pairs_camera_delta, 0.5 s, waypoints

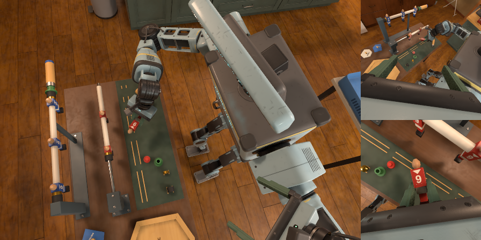R -190 7 985, -35 58 74, -85 -53 2, 28. L 152 187 501, -61 -25 75, 62 -74 26, 110. Base. Camera 1075, 9 -36 -93

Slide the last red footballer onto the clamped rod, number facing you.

R: position x=-79 y=-163 z=+33 rotation rx=-10.5 ry=+4.7 rz=+28.7 grip=-28 | L: position x=+0 y=+0 z=+0 rotation rx=-0.1 ry=+0.0 rz=+0.0 | base forward=+0 left=+0 turn_left=+0.0
